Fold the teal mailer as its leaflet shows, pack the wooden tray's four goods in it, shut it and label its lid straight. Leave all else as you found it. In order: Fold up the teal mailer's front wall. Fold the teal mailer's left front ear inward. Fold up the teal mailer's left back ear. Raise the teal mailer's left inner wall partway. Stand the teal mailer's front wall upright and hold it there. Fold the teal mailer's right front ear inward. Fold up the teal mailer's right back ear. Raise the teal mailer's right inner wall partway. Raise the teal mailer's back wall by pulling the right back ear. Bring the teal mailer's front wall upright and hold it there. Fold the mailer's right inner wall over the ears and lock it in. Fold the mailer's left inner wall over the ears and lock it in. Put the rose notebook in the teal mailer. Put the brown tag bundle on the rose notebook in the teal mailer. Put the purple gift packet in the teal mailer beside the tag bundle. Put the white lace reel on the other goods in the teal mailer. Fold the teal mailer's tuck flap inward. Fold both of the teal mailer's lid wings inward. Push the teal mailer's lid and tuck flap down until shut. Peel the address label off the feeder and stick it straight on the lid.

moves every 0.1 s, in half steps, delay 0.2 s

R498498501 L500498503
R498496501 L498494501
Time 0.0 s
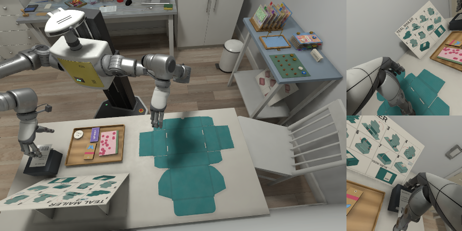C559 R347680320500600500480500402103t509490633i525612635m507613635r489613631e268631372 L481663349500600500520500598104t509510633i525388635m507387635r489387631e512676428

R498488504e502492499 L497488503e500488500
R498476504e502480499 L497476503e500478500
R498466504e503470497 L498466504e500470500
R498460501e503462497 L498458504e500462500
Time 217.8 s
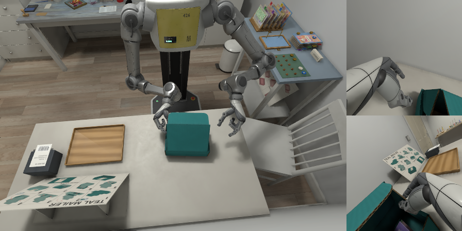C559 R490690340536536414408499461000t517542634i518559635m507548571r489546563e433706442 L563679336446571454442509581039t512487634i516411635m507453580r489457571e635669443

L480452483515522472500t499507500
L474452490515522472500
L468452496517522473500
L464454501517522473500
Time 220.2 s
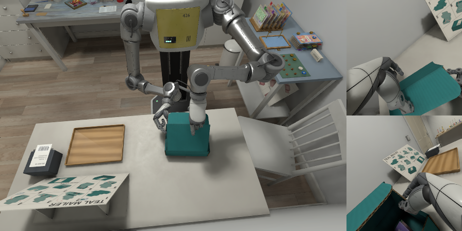C559 R490690340536536414408500461000t517542634i518559635m507548571r489546563e433705442 L522667338501599514497486599057t510499634i516399635m507453580r489457571e603627387

L499536498513500500500
L501538494513500500500
L499534493510498500500
L499526493507500499500
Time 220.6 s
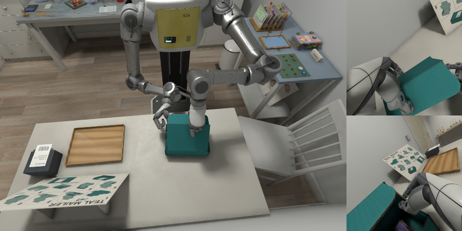C559 R490690340537536414408500461000t517542634i518559635m507548571r489546563e433705442 L522673339502597523497477597057t510500634i516399635m507453580r489457571e602630387

L501520492506500501500t500499500
L501516489506500501500
L501516489506500501500t500497501
L500514490507500499500
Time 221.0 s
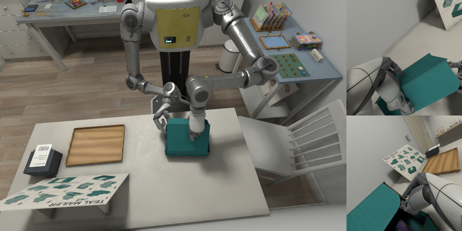C559 R490690340537536414408499461000t517542634i518559635m507548571r489546563e433705442 L522679337502596529497471596059t510501633i516399635m507453580r489457571e600632387

L500514490507500499500t501495501i501500500
Lt501494501
L500504500i500505501
Lt500491501i500509501m500500497r500500498
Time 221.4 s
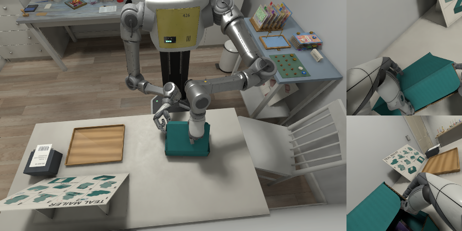C559 R490690340537536414408499461000t517542634i518559635m507548571r489546563e433705442 L522681334502594534496466594061t510503633i516398635m507453580r489457571e598632386

L501502502501500502500t500491501r500500497
Lt500491501m500500496r500500497
L500502503t500492501m500500497r500500497
Lt500492501m500500497r500499497
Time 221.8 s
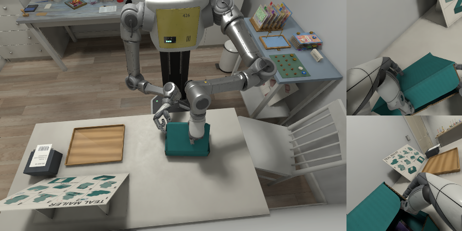C559 R490690340537536414408500461000t517542634i518559635m507548571r489546563e433705442 L522681334502594534497466594059t510502634i516400635m507453578r489456569e598633386

Lt500492501m500500497
Lt500493501m500500497r500499497
Lt500494501i501506501m500500497
L500502503502500499500t500495501i501505501m500499498r500499498
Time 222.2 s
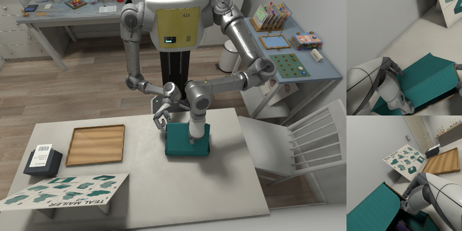C559 R490690340537536414408499461000t517542634i518559635m507548571r489546563e433705442 L522681334501594534497466594058t510500634i516400635m507453574r489456565e598633386

Lt500494501i501506501
R498498501t502505499i500496499 Lt500493501i501507501
R498498501500500500500t501503499i500498499 Lt500493501r500500501
Rt500501500i501500500 Lt500493501m500500502
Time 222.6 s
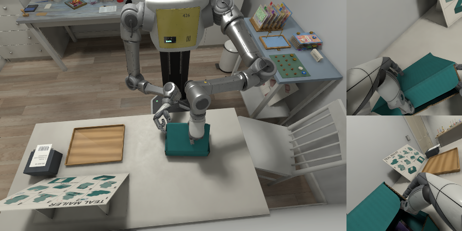C559 R490690340537536414408499461000t517542634i518559635m507548571r489546563e433705442 L522681334502594534496466594058t510501634i516400636m507452571r489454563e597633386

R500498503t500499500i500501500 Lt500493500r500501502
Ri500501500 Lt500493500
Rt500499500i500501500 Lt500494500m500500501r500501502
Rt500499500i500502500 Lt500494501
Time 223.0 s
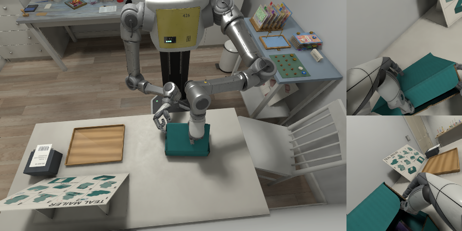C559 R490690340536536414408499461000t517540634i518560635m507548571r489546563e433706442 L522681334502594534496466594058t510500634i516401636m507452573r489455565e597633386

Rt499496500i499505500 Lt500494501
Lt500493501r500500499
Ri499504500m500500502r500499504 Lt500493501
Rt500498500m500501504r500499505 Lt500493501m500500499
Rm500501504r500499505 Lt500494501
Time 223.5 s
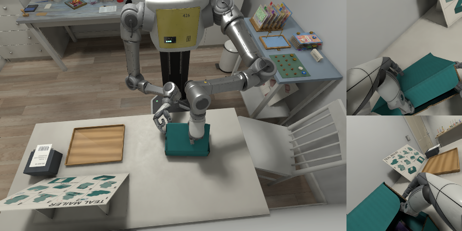C559 R490690340537536414408500461003t516536634i517564635m507548571r489546563e433706442 L522681334502594534496466594058t510500634i516401636m507452573r489456565e597633386

Rm500501504r500499504 Lt500494500
R497496518r500499503e490500503 Lt500494500
R496490545500496500500m500500502e481504521 Lt500494500m500500501
R484486560500490500500m500500502e464504538 L499500506t500493501
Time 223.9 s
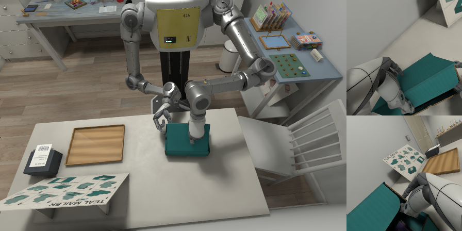C559 R490690340537536414408500461006t516535634i517566635m507549576r489544570e433706442 L522681334502594534496466594058t510500634i516401636m507452573r489456565e597633386

R469484557501484502500e439496540 Lt500493501
R452486542504480502500m500499501e419486533 Lt500494501
R440486528504478502500m500499501e404476528 Lt500495501i500507501m500500499r500499499
R432482515502482506500e403470518 L501506507496500501500t500495500
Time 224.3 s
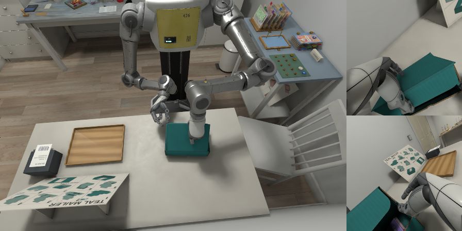C559 R486687352544537418412499453006t516535634i517566635m507549578r489544571e425706449 L522681334502594534496466594057t510499634i516400636m507452573r489456565e598633386

R429480505502488512500m500499501e411466506 L501512514487500500500t500494500
R430478500500492516500e416462502 L501518520479500499500t500494500r500500501
R429478499498494517500e419456502 L502522524473500499500t500494501m500500501
R428478497498494517500e419450505 L502526524470502501500t500494501
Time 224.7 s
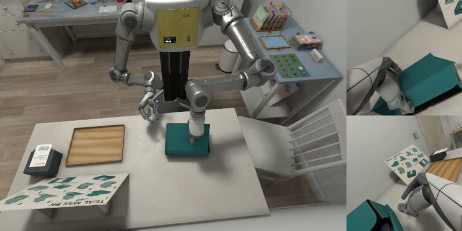C559 R471684355551542425418496443005t516535634i517566635m507547580r489544571e405700454 L522683335502596527496473596057t510500634i516401636m507452573r489455564e599634387

R428478497500492516500e421446508 L502530524467502501500t500494501i500506500
R448482499500494513500e443458506 L501522520474500500500t500494500
R477490501e474480500 L500512513t500494500
L502506506498500501500t500494501i501507501m500500499
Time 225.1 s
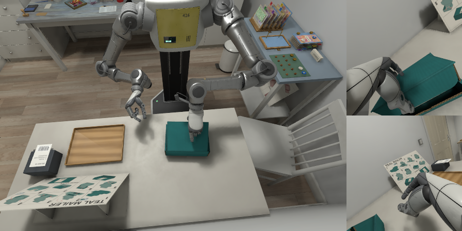C559 R456680354550548427423486438005t516535634i517566635m507547580r489544571e387689456 L522688338502600504497496600057t510499634i516401636m507452573r489455565e604640392

Lt500494501r500500499
Lt500495501i501507501m500500498r500500498
Lt500496500i500505500
Lt500495500i500507500
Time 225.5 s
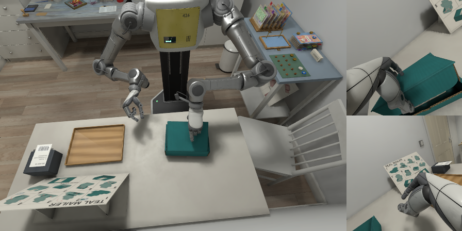C559 R455680354549548428423485438005t516535634i517566635m507547580r489544571e383686456 L522688339501600501497499600056t510499634i516401636m507452573r489455565e605643393

Lt500494500m500500499
Lt500495501i501506501
Lt499497501i500504501m500500501
Lt499498500i500503501r500500501
Lt500499500m500500503r500501502
Lt500494500i501507500
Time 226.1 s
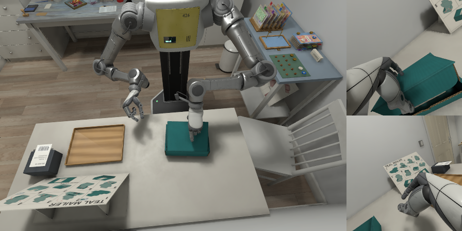C559 R455680354549548428423485438005t516535634i517566635m507547580r489544571e383686456 L522688339501600501497499600057t510500634i516400635m507452571r489455563e605643393

Lt500491501i501508501m500500501r500500501
Ri500501500 Lt500491501m500500499r500499499
Rt499494501i500508502m499500506 Lt500492501m500500498
Rt496480502i501522503m499504523 Lt500494501
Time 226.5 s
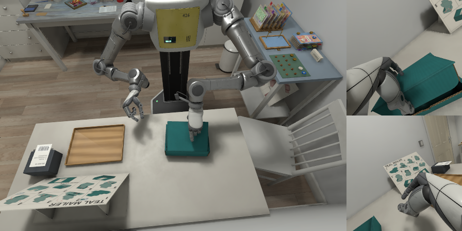C559 R455680354549548428423485438005t516535634i517566635m507547580r489544571e384686456 L522688339501600501497499600058t510501634i516401635m507452574r489456565e605643393

Rt494465501i503533502m497526546 Lt499494500
Rt494463498i507535498m499559547 Lt499494500
Rt496474496i507524496m500559528 Lt499494500
Ri505512497m503534507 Lt499494501
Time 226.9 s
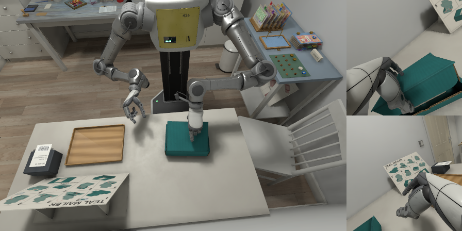C559 R455680354549548428423485438038t513516637i518588639m506552607r489544571e384686456 L522688339501600501497499600056t510499634i516401636m507452572r489455564e605643393

Rm502514500 Lt499494501
Rm501506500 Lt499494501
R492500499500500503500t501504501i501500500m500497500 L501504504500500500500t500494500m500500499r500500499
R454502494500496513500t501508501i500496500m500490500 L502512509487500500500t500494500
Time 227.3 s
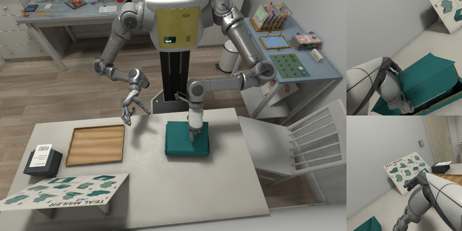C559 R455680354549548428423485438103t509490633i525610636m506608635r489544571e384686456 L522688339501600501497499600056t510499634i516401636m507452572r489455564e605643393

R415504488499490521500t502510501i500493500m500489500e415420523 L501522514477500501500t500494500
R396504487500488526500t502511500i500492499m500490500e405396529 L500524516477502501500t500494500
R395504486499488527500t502510500m500490500e419394531 L500522516480502501500t500496500i500505500
R396502484499490527500t502510500i500495499m500489500e433400529 L503516516487500500500t500499500i500502500
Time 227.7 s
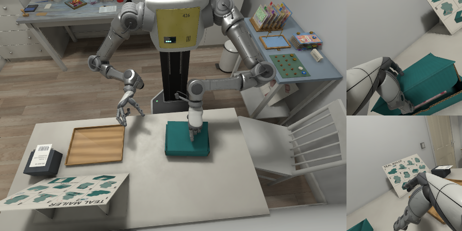C559 R445680352547552429427479435090t510498634i525605637m507602636r489544571e374678459 L522690340501600492497508600056t511499634i517401636m507452571r489455563e606646395

R396504484500490526500t502510500i500493500m500489500e445406527 L504510517t500501500i501501500
R396504484500490526500t502510500i500490500m500489500e458416527 L504506515508500501500
R396502487499490527500t502510500i500489500m500489500e469428525 L503502510516500500500i500505501
R398502486499490527500t502509500i500489500m500495500e478442523 L501500507523500499500i500506501
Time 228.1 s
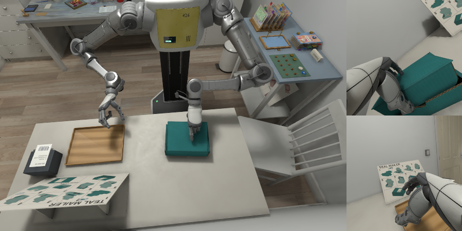C559 R422682349543561433438466429066t512510634i525597635m506589636r489544571e359656466 L522693342501598482497518598059t510500634i516397635m507452571r489455563e608650397

R398504486499488527500t501508500i500489500m500495500e485456523 L501500504528500500500t500501500i500506502
R396504484499488527500t500502500i500490500e494478521 L501500502530498501500t500502500i500507502
R398504486500490526500t500502500i500495500 L503504503528498500500i500509502
R398504486500490526500i501500500m500498500 L503506503520500499500t500502500i500508502
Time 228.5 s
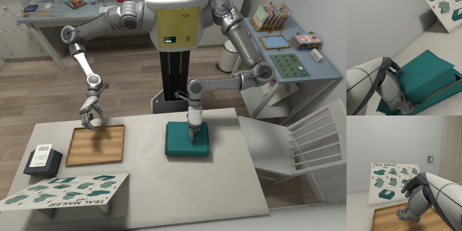C559 R399684346535569437453455424043t514522634i525583635m506579636r489544571e353642472 L522693343501600496497504600060t510499634i516393634m507452571r489455563e607647396

R398502486499490527500t500506499i500499500m500497499r500500498 L504508505511500501500i500509502
R398504486499490527500t500502500m501500500r500500501 L504512507506500501500i500509502e499498498
R398504486499490527500t500503500i500497500m500499500r500499500 L504514507502500499500i500510502
R399506485500490526500t500499500i500499500m500501500r500500501 L502514506i500510502
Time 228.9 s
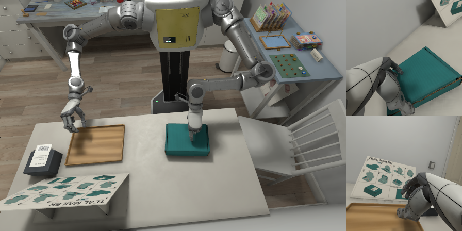C559 R376685342527575440469447421036t514525634i526578635m506576635r489544571e355645477 L522693343501600509497491600062t510502634i516394635m507452571r489455563e606645394

R399504485500490526500t500499500m500501500 L502512506i500509501
R399502485499488527500 L502512506i501508501
R399504485499488527500e518534446
R399506485499490527500e513520437 Li501509501
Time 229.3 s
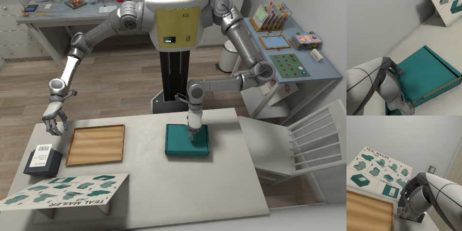C559 R353687339517579442487443419034t515526634i526576635m507576635r489543571e359657473 L522695344501600508497492600061t510502634i516397636m507452571r489455563e606645394

R409504487500492526500e507506437
R445500493
L502510506i502509501
hold
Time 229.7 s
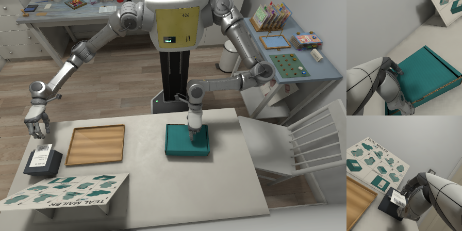C559 R331689336506581442505442419034t514525634i525576635m507577635r489543571e362662461 L522695344501600507497493600061t510502634i516397636m507452571r489455563e606645394

hold
hold
R502502499 L502508506
R507524484 L504504507504500499500
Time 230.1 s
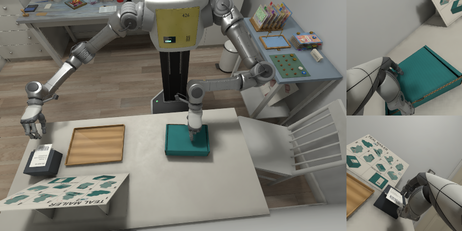C559 R328688336505582442506442419034t514525634i525576635m507577635r489543571e362662460 L522695344501600507496493600061t510502634i516397636m507452571r489455563e606645394

R512544464 L505494506502502499500t500498500i500506501m500501509r500502508
R512542446 L505468503502508499500t501494500i500505500
R512530439 L506444501498514501500t501491500i499503499
R508510444500502503500 L512448498497522505500t501490500i499506499
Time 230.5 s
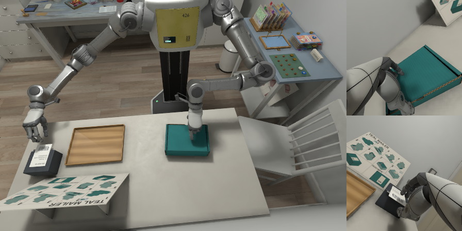C559 R329694332505582442506442419034t514525634i525576635m507577635r489543571e365665455 L523695344502600507497493600058t510502634i517402636m507453573r489456565e606645394

R507498458t500501500i500498500m500498500 L518466493495530507500t502490500i500508499
R503486479t501504500i500495500m500495500 L525480490495534507500t502489500i500510500
R502482496m500495500 L528488487492534506500t502489500i500510500e546478524
R501482504t501504500i500495500m500495500 L527494486492534506500t502490500i500511500
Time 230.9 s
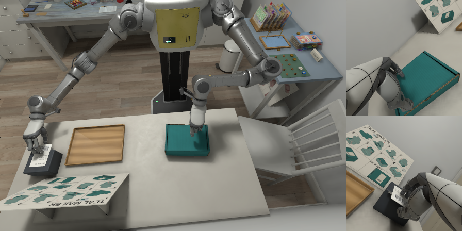C559 R331698320504582442506442419034t514526634i525576635m507576635r489544571e369666441 L524685343501600505513495599043t512490634i516409635m507453580r489457571e613639396

R501484504t500503500i500495500m500495500 L527498486494536508500t501492500i500511500
R501486504t500503500i500495500m500495500 L530502486494536508500t501493500i500511500
R502490506t500503500i500495500m500495500 L531502485494534508500t501493500i500511500
R502492506t500503500i500495500m500495500 L528502484494534508500t501492501i500505500
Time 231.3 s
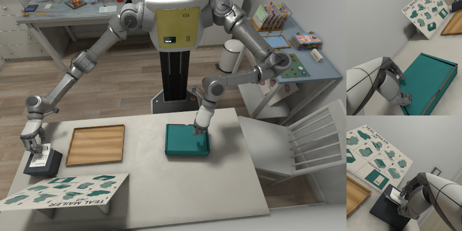C559 R331695319504582442506442419023t515530634i525569635m507570635r489544571e368664441 L530684339497600500538501592024t514478634i516422635m507453580r489457571e622635401

Rt501503500i500495500m500495500 L528500484494534508500t500497501
Rt501504500i500495500m500495500 L528500484494534508500t500497499i501507498m500500499
R501498504i500494500m500495500 L530502486492534506500t500499500i500502500m500500501
R502498506t501504501i500494500m500495500 L530502486492534506500t501496500m500500501
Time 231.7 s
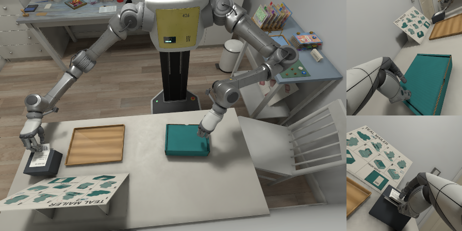C559 R331694319504582442506442419013t516534634i526563636m507563635r489544571e367663442 L535685335492600497561508579011t515470635i517431636m507453580r489457571e629631406

R504498507t501504501i500495500m500495500 L528500484495534507500t500494499i500502499m500499500
R502498506t501505500 L530500483495534507500t500499500i500499500m500499500
Rt501506500 L530500483492534506500t500499500
L528502484492534506500
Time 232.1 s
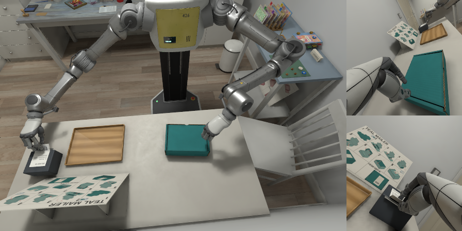C559 R331694320504582442506442419002t516538635i526556636m507557636r489544571e367664443 L541685331486599495578514561006t516466634i517434635m507453580r489457571e632623407

Rt501507498i499495498m500496498 L527502486494534505500
Rt501512495i498492497m499493496r500500497 L527502486494536505500e484530490
Rt502517493i497490496m499491495 L525500487495534507500e480532488
Rt501517493r500500497 L516498494497522505500e485524491
